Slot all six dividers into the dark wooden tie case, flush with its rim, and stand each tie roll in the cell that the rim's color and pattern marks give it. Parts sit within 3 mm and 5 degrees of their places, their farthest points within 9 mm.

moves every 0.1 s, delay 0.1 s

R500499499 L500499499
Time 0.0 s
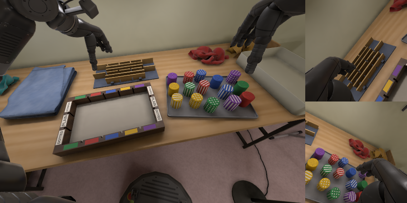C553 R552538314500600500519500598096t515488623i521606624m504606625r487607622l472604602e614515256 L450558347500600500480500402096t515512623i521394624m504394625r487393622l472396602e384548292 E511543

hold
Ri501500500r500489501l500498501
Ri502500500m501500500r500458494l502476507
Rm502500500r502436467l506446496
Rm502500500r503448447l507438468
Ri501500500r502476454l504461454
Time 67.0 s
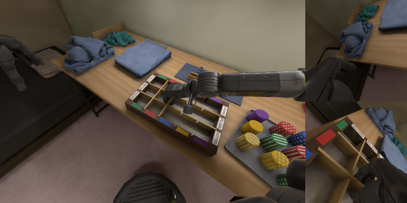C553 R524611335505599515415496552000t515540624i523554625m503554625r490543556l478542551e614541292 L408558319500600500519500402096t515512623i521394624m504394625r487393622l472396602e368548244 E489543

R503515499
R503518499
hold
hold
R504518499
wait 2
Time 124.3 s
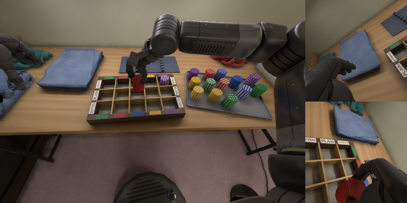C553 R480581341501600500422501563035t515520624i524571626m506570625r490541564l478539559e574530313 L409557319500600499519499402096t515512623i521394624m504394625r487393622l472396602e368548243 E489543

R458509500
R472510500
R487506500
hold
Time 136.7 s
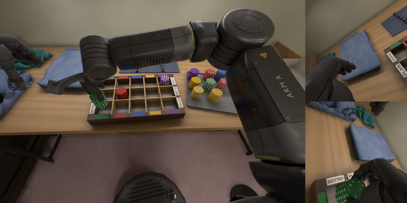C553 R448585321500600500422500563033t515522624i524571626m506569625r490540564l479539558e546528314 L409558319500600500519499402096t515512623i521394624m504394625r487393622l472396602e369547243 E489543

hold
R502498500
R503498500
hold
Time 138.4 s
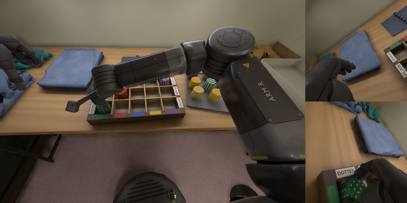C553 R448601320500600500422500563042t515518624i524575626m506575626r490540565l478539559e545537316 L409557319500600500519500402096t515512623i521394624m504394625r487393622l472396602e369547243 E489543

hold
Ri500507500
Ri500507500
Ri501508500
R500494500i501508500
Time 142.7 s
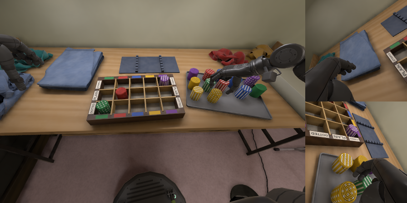C553 R580593343500600500422500563057t515511624i524584625m506583626r490540566l478539559e633550260 L408558319500600499519499402096t515512623i521394624m504394625r487393622l472396602e368548243 E489543

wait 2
R499503499
R499509499
R499515499
R500517500
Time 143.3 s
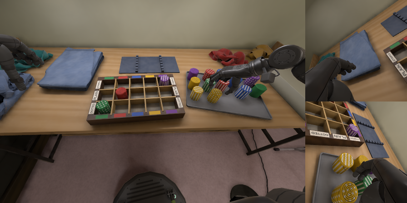C553 R580595343500600500422500563057t515511624i524584625m506583626r490540566l478539559e633550260 L408558319500600499519499402096t515512623i521394624m504394625r487393622l472396602e368548243 E489543

R500517500
R500514499t500503500i500497500m500497500
R500508499t500508500i500491500m500491500
R500504499t500502500i500499500m500499500
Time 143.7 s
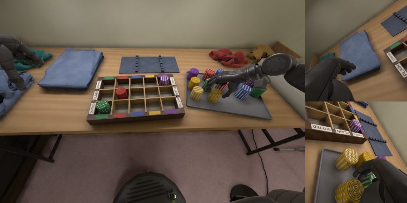C553 R580602343500600500422500563055t515512624i524582625m506581626r490540566l478539559e632551260 L408558319500600499519499402096t515512623i521394624m504394625r487393622l472396602e368548243 E489543

Rt500504500i500498500m500498500r500500498l501500499
Rt500503500i500497500m500496500r501500500l501500500
hold
Rt500504500i500495500m500495500r500500501
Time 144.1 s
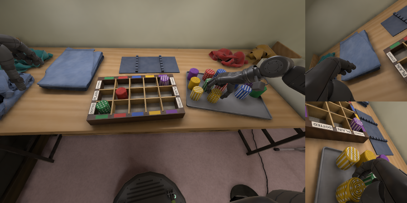C553 R580602344500600500422500563047t515516624i524578625m506578626r490540565l479539559e632551260 L408558319500600499519499402096t515512623i521394624m504394625r487393622l472396602e368548243 E489543

Rt500501500i500499500m500499500
Rt500504500i500498500m500498499r499500498l500500499
Rm500497499r500500497l500500498
Rt500504499l500500497
Rt500504500i500498500m500497500r500500497
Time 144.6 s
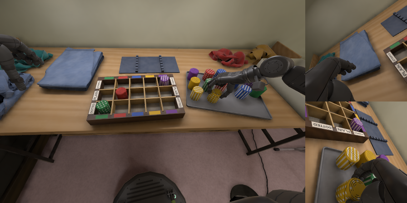C553 R580602344500600500422500563039t515519625i524574625m506573625r490540564l479539558e632551260 L408558319500600499519499402096t515512623i521394624m504394625r487393622l472396602e368548243 E489543

Rr500501498
Rt500503500
R500492499t500503499i500498499m500497499
R500483499
R499468499i500498500
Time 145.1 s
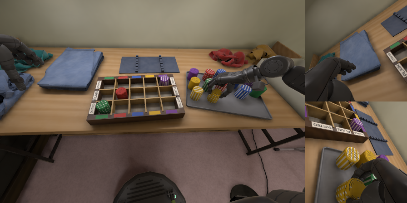C553 R580602343500600500422500563036t515521625i524572625m506572625r490541562l479539556e632551260 L408558319500600499519499402096t515512623i521394624m504394625r487393622l472396602e368548243 E489543

R498455498t500502500m500498500r500500501
R488450496t500503500m500498500
R475455494t500502500
R459471491
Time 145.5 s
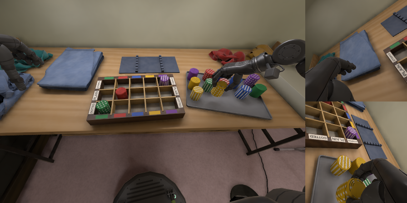C553 R578586343500600501422500563034t515522624i524571625m506570625r490541563l479539556e632549262 L408558319500600499519499402096t515512623i521394624m504394625r487393622l472396602e368548243 E489543

R448485488l500500501
R441496486
R440499486r500500501e489491526
R441499487t500501500
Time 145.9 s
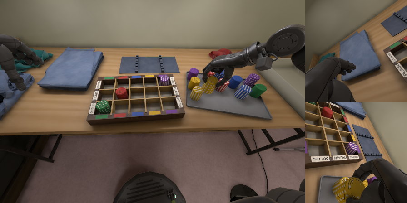C553 R559580339501600500422500563033t515522624i524571625m506570625r490541563l478539557e629547270 L408558319500600499519499402096t515512623i521394624m504394625r487393622l472396602e368548243 E489543

R442499486
R440500486l501500501
R440499486r500500501
R440499486e471486538
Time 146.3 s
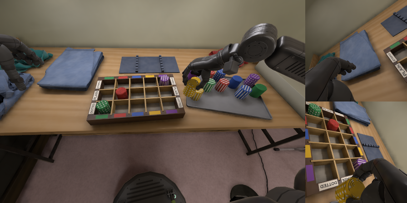C553 R536581334501600500422500563034t515521624i524571625m506570625r490541564l479539558e621543283 L408558319500600499519499402096t515512623i521394624m504394625r487393622l472396602e368548243 E489543

R441499486e466483538
R443501486
R445505487
R455508490
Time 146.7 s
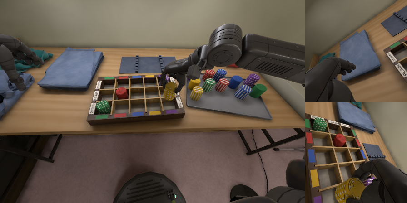C553 R514581329501600500422500563034t515521624i524571625m506570625r490541564l479539558e608537297 L408558319500600499519499402096t515512623i521394624m504394625r487393622l472396602e368548243 E489543

R468510492
R483507496
hold
hold
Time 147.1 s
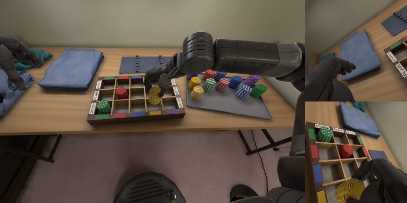C553 R503584327501600500422500563034t515521624i524571625m506570625r490541565l479539558e601537302 L409558319500600499519499402096t515512623i521394624m504394625r487393622l472396602e368548243 E489543

R501499499
hold
hold
hold
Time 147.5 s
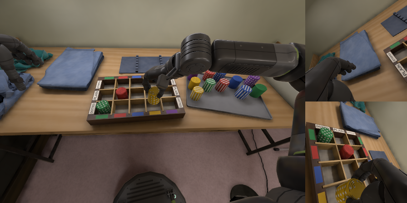C553 R503585327500600500422500563034t515521624i524571625m506570625r490541565l479539558e600538302 L409558319500600500519499402096t515512623i521394624m504394625r487393622l472396602e368548243 E489543

R502508498
R502519498
R502532498
R502537498e500515502
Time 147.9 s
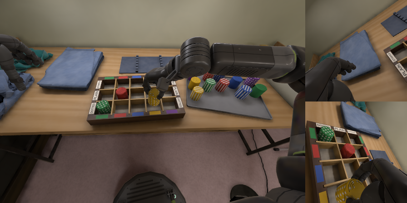C553 R503588327500600500422500563034t515521624i524571625m506570625r490541565l479539558e601539303 L409558319500600500519499402096t515512623i521394624m504394625r487393622l472396602e368548243 E489543

R501532498
R501523499
R501511499t500498500i500503500m500502500l500500501
R501505499t500493500i500508500m500509500r500499501
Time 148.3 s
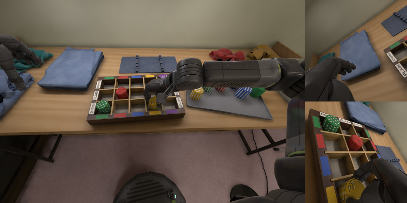C553 R503600326500600500422500563034t515521624i524571625m506570625r490541565l479539558e601544303 L409558319500600499519499402096t515512623i521394624m504394625r487393622l472396602e368548243 E489543

Rt500490500i500512500m500512500
Rt500491500m500510500r500500501l500500501
hold
Ri500505500
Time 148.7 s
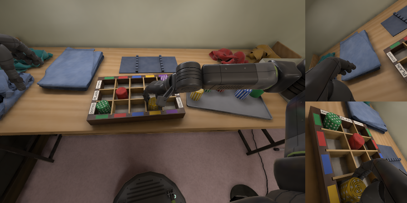C553 R503602326500600500422500563054t515512624i524579625m506582625r490540566l479539559e601545303 L409558319500600500519499402096t515512623i521394624m504394625r487393622l472396602e368548243 E489543

Ri500505500
R500494500i500505500
R500486500i500506500
R504474501i501505500
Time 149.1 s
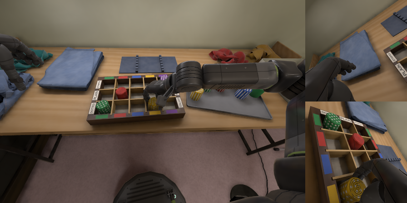C553 R503600326500600501422500563058t515511624i523584625m507583625r490540566l479539560e601544303 L408558319500600499519499402096t515512623i521394624m504394625r487393622l472396602e368548243 E489543

R512464501i501500500
R526466504i500498500
R542479507i500497500
R555493510e540504463
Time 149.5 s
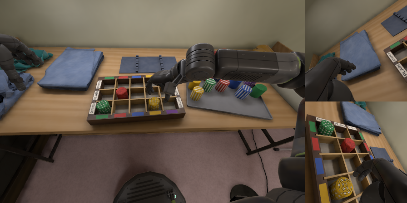C553 R512589328500600501422500563058t515510624i524584625m507583625r490540566l479539560e608541297 L409558319500600500519499402096t515512623i521394624m504394625r487393622l472396602e368548243 E489543

R560498512
R560499511
R560499511
R559499511
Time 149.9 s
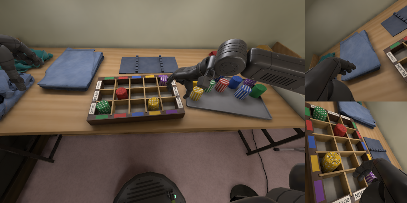C553 R531589332500600501422500563057t515510624i524583625m507583625r490540566l479539560e619544285 L408558319500600500519499402096t515512623i521394624m504394625r487393622l472396602e368548243 E489543

R558499512
R559499511
R558499511
R558498511
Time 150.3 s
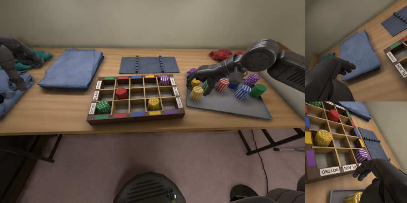C553 R556588337500600501422500563057t515510624i524583625m507583625r490540566l479539560e630548268 L408558319500600499519499402096t515512623i521394624m504394625r487393622l472396602e368548243 E489543

R558499511
R559499511
R558499511
R558498511
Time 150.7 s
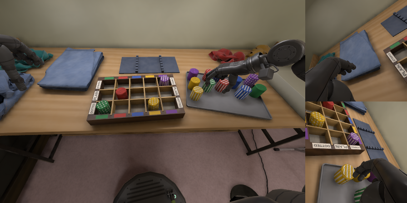C553 R575589341500600500422500563057t515510624i524583625m507583625r490540566l479539560e632549261 L408558319500600499519499402096t515512623i521394624m504394625r487393622l472396602e368548243 E489543

R558498511
R559499511
R559499511
R557501511
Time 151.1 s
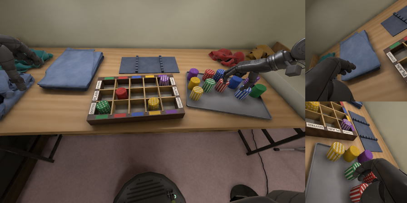C553 R600588346500600500422500563057t515510624i524583625m507583625r490540566l479539560e633550258 L408558319500600499519499402096t515512623i521394624m504394625r487393622l472396602e368548243 E489543

R555505511
R546509509
R534511507
R520509503
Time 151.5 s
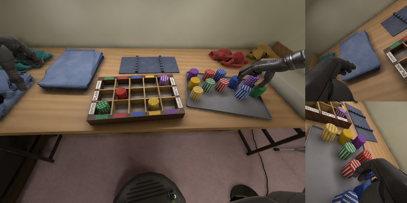C553 R619592350500600500422500563057t515510624i524583625m507583625r490540566l479539560e632550261 L408558319500600499519499402096t515512623i521394624m504394625r487393622l472396602e368548243 E489543

R508504501
hold
hold
hold
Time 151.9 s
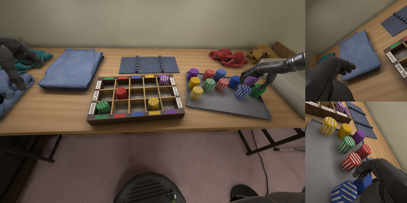C553 R621593351500600500422500563057t515510624i524583625m507583625r490540566l479539560e632550262 L408558319500600499519499402096t515512623i521394624m504394625r487393622l472396602e368548243 E489543

hold
R499507500
R498516501
R498523501
R499521500t500503500i500497500m500497500
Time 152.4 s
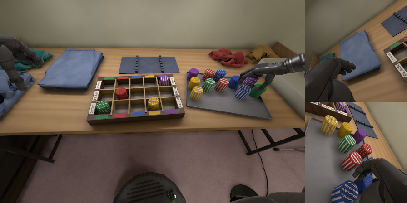C553 R621597351500600500422500563057t515510624i524583625m507583625r490540566l479539560e632551262 L408558319500600499519499402096t515512623i521394624m504394625r487393622l472396602e368548243 E489543

R500513499t500508500i500491500m500492500
R500506498t500502500i500499500m500499500
R499500499500500500500t500504500i500498500m500499500r500500498l500500498
Rt500503500i500497500m500496500r499500500l500499500
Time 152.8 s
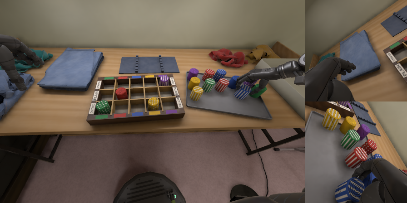C553 R621602351500600500422500563047t515515625i524577625m506577625r490540566l479539560e632551262 L408558319500600499519499402096t515512623i521394624m504394625r487393622l472396602e368548243 E489543

Rt500504500m500495500r500500501
Rt500504500i500495500m500495500l500500501
Rt500501500i500499500m500499500
Rt500504500i500498500m500498500r500500498l500501499
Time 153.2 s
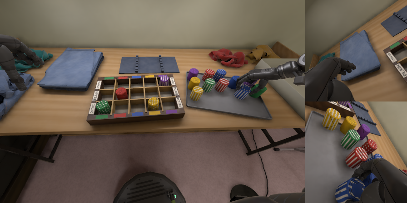C553 R621602351500600500422500563041t515518625i524574625m506574625r490540566l478539560e631551263 L408558319500600499519499402096t515512623i521394624m504394625r487393622l472396602e368548243 E489543

Rt500504499r500500497l501500498
Rm500498499l501500497
R500494499t500504499i499497499m500497499r500500497
R500485499l500501498
R499470499i500498500
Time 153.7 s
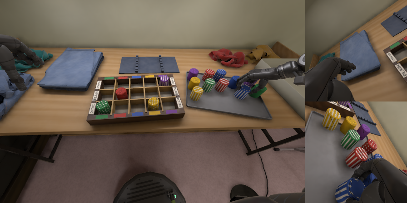C553 R621602351500600500422500563037t515521624i524573625m506573625r490540563l479539557e631551263 L408558319500600499519499402096t515512623i521394624m504394625r487393622l472396602e368548243 E489543

R498454498
R490449499
R474454501
R457469502
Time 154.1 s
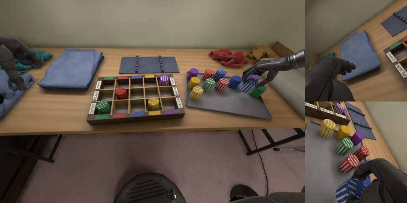C553 R620588351500600500422500563036t515521624i524572625m506572625r490540562l479540556e631550263 L408558319500600499519499402096t515512623i521394624m504394625r487393622l472396602e368548243 E489543

R445484503
R440495503
R438499504
R437499504t500502500e495496514
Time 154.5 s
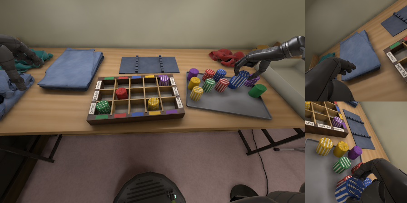C553 R602581353501600500422500563035t515521624i524572625m506572625r490540562l479540556e630549265 L408558319500600499519499402096t515512623i521394624m504394625r487393622l472396602e368548243 E489543

R437498504i500499500
R438498503
R439499503t500502500i500498500m500498500
R438499503
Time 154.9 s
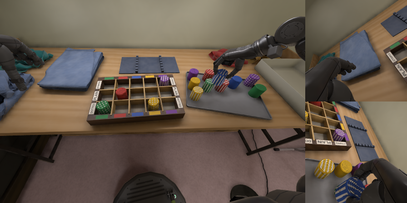C553 R575581355501600500422501563035t515522624i524572626m506572625r490540562l479540556e627548274 L408558319500600499519499402096t515512623i521394624m504394625r487393622l472396602e368548243 E489543

R438499504
R437499504r500500501l500500501e479494532
R438499504t500501500e476493533
R439499503l500499501e474492532
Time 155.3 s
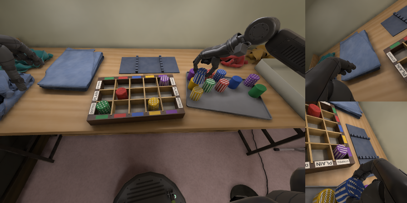C553 R555581356500600500422500563034t515522624i524571626m507571625r490540562l479540556e621547283 L408558319500600499519499402096t515512623i521394624m504394625r487393622l472396602e368548243 E489543

R438498503r500500501l500499501
R438499503
R438499504r500500501
R439499504l501500501e461493531
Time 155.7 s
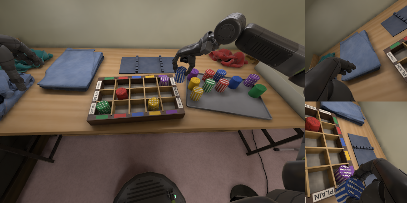C553 R531581358500600500422500563034t515522624i524571626m507570625r490540563l478539557e610544295 L408558319500600500519500402096t515512623i521394624m504394625r487393622l472396602e368548243 E489543

R440499504e457492530
R439499503r500500501e456492527
R439498504t500501500e453493525
R440500504
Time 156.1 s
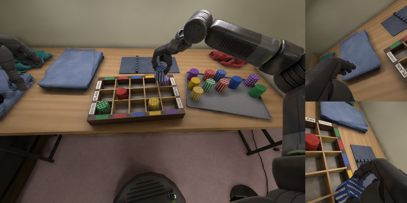C553 R508581360501600500422501563034t515522624i524571626m507570625r490540564l479539558e595542306 L408558319500600499519499402096t515512623i521394624m504394625r487393622l472396602e368548243 E489543

R442504504
R450508502
R463509501
R479508501
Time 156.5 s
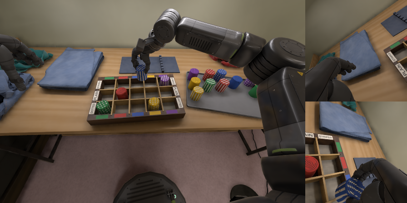C553 R486583361501600500422501563034t515521624i524571626m507570625r491540565l479539558e577541314 L409558319500600499519499402096t515512623i521394624m504394625r487393622l472396602e368548243 E489543

hold
hold
hold
hold
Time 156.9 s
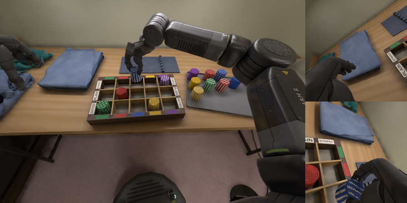C553 R481585362501600500422500563034t515521624i524571626m507570625r491540565l479539558e572542315 L409558319500600499519499402096t515512623i521394624m504394625r487393622l472396602e368548243 E489543

hold
hold
hold
R502498499
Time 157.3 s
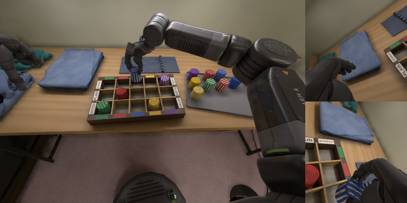C553 R481585362500600500422500563034t515521624i524571626m507570625r491540565l479539558e572542315 L409558319500600499519499402096t515512623i521394624m504394625r487393622l472396602e368548243 E489543

hold
R502498499
hold
hold
